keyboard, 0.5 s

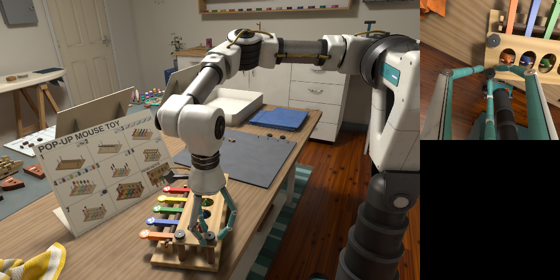R -22 501 503, 0 100 0, 53 0 85, 36, tips 0 -25 200, 21 12 199, -21 12 199. Base. Camera 612, -2 44 90, 100 4 0

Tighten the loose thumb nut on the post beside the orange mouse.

> q64 x1
